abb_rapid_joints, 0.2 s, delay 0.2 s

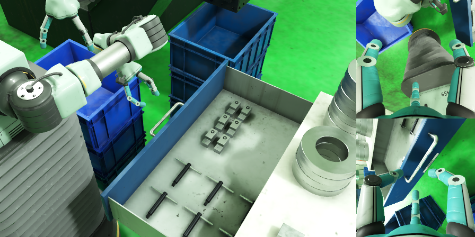R joints 93 11 -125 99 -147 134 128, 455 -215 186, 4 -77 -63, 0 63 -77, 61, tips 0 -38 146, 33 19 147, -33 19 147. L joints 112 9 -78 114 -103 117 -21, 323 -24 438, 0 0 -100, 0 -100 0, 142, tips 0 82 147, 71 -41 147, -71 -41 147. Torso joints 309. Camera -249 -796 1106, 55 36 -75, 56 -83 1
T_ROB_R: MoveAbsJ [93.1,10.5,-125.3,99.1,-146.5,134.2,128.2], vmax, fine, tool0;
T_ROB_R: g_MoveTo 60.5;
T_ROB_R: Set_thumb [0.0,-38.0,146.4];
T_ROB_R: Set_index [33.2,19.3,146.5];
T_ROB_R: Set_middle [-33.2,19.3,146.6];
T_ROB_L: MoveAbsJ [112.1,9.4,-77.8,113.5,-102.9,116.8,-21.3], vmax, fine, tool0;
T_ROB_L: g_MoveTo 142.1;
T_ROB_L: Set_thumb [0.0,82.0,146.6];
T_ROB_L: Set_index [71.1,-41.0,146.5];
T_ROB_L: Set_middle [-71.1,-41.0,146.5];
Set_torso [309.2];

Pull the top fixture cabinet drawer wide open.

Stop;
